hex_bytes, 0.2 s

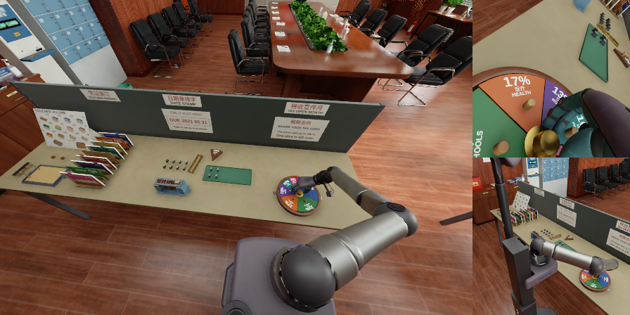R 397 900 451, 1 100 0, -99 1 13, 38, tips 15 20 124, 24 73 125, 6 74 125, -10 40 66, -21 40 59. Base. Head 8 51. Camera 1755, 0 78 63, 100 0 0

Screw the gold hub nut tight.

80A7F780F8088052DB9AE800800800800800800800800800800800800800800800800800800800800
